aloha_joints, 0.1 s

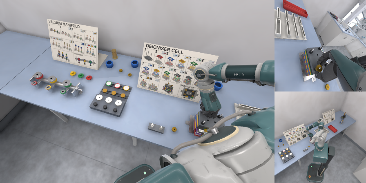R joints 16 95 -54 106 -88 89 13, 215 -477 133, 0 -1 -100, -100 0 0, 25, tips 15 27 125, 24 66 126, 7 67 126, -10 41 66, -21 39 59. Torso joints 807. Base. Head -27 55. Camera 116 -39 717, 51 -26 -82, -45 -89 0
[0.288, 1.658, -0.934, 1.856, -1.529, 1.559, 0.223, 0.26, 0.015, 0.027, 0.125, 0.024, 0.066, 0.126, 0.007, 0.067, 0.126, -0.010, 0.041, 0.066, -0.021, 0.039, 0.059, 0.807, 0.000, 0.000, 0.000, -0.468, 0.961]

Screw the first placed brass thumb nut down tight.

[0.287, 1.657, -0.935, 1.854, -1.521, 1.556, 0.231, 0.18, 0.015, 0.030, 0.125, 0.024, 0.060, 0.126, 0.007, 0.061, 0.126, -0.010, 0.041, 0.066, -0.021, 0.039, 0.059, 0.807, 0.000, 0.000, 0.000, -0.467, 0.960]
